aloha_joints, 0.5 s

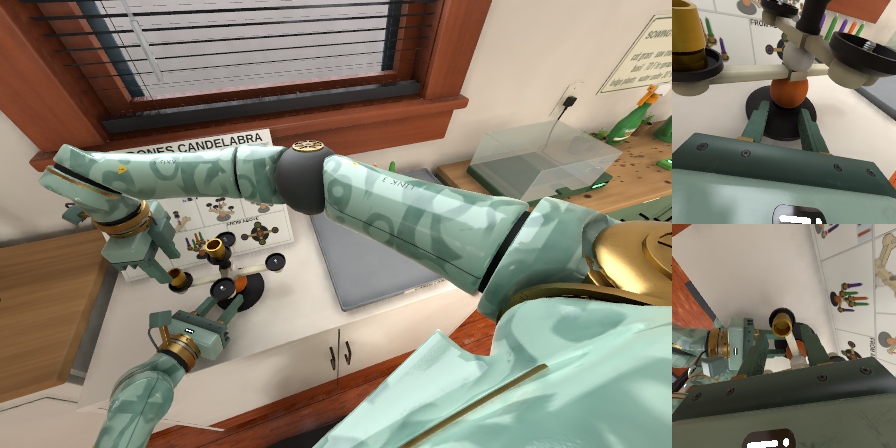R joints 91 -7 -83 53 -138 110 142, 559 59 143, 1 1 -100, 88 -47 0, 46. L joints 18 20 -38 98 64 -29 149, 500 0 27, 57 -76 -30, -80 -60 0, 41. Torso joints 278. Base. Head -37 48. Camera 153 -47 552, 54 -40 -74, -60 -80 0
[0.319, 0.342, -0.660, 1.714, 1.114, -0.501, 2.608, 0.37, 1.582, -0.116, -1.441, 0.927, -2.410, 1.920, 2.474, 0.42, 0.278, 0.000, 0.000, 0.000, -0.639, 0.833]

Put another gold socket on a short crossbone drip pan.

[0.320, 0.334, -0.660, 1.697, 1.100, -0.517, 2.618, 0.37, 1.737, 0.167, -1.469, 1.276, -2.283, 2.030, 2.126, 0.42, 0.278, 0.000, 0.000, 0.000, -0.638, 0.834]
